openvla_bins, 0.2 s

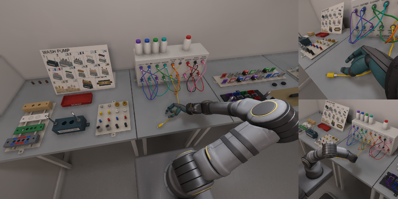R 112 88 727, -72 65 23, -40 -66 63, 10, tips 13 23 104, 13 55 105, 5 37 63. Base. Head -10 51. Camera 675, 0 -63 -78

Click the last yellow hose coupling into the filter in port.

124 138 130 129 119 118 32 128 128 128 128 128 128 128 128 128 128 128 128 128 128
